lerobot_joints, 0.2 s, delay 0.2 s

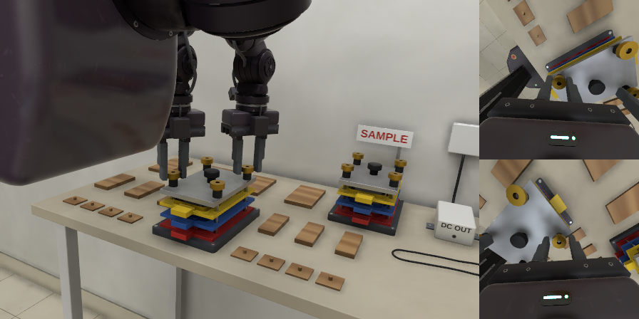R joints 116 10 -129 94 -55 23 -64, 490 -46 120, 0 0 -100, 83 -55 0, 38. L joints 107 23 -111 119 -70 6 61, 366 55 120, 0 0 -100, 83 -55 0, 27. Torso joints 743. Base. Camera -201 -371 354, 86 43 -28, 46 -89 6
{"right_j1.pos": 116.0, "right_j2.pos": 10.0, "right_j3.pos": -128.6, "right_j4.pos": 94.2, "right_j5.pos": -54.8, "right_j6.pos": 23.1, "right_j7.pos": -63.9, "right_grip.pos": 35, "left_j1.pos": 106.8, "left_j2.pos": 23.0, "left_j3.pos": -111.1, "left_j4.pos": 119.3, "left_j5.pos": -70.0, "left_j6.pos": 6.5, "left_j7.pos": 61.1, "left_grip.pos": 25, "t1.pos": 742.8, "forward.pos": 0.0, "left.pos": 0.0, "turn_left.pos": 0.0}

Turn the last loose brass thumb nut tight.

{"right_j1.pos": 111.8, "right_j2.pos": 12.8, "right_j3.pos": -122.9, "right_j4.pos": 93.1, "right_j5.pos": -61.0, "right_j6.pos": 19.6, "right_j7.pos": -34.8, "right_grip.pos": 0, "left_j1.pos": 109.9, "left_j2.pos": 21.6, "left_j3.pos": -114.3, "left_j4.pos": 119.6, "left_j5.pos": -66.7, "left_j6.pos": 8.0, "left_j7.pos": 29.8, "left_grip.pos": 0, "t1.pos": 743.4, "forward.pos": -0.1, "left.pos": -0.1, "turn_left.pos": 0.0}
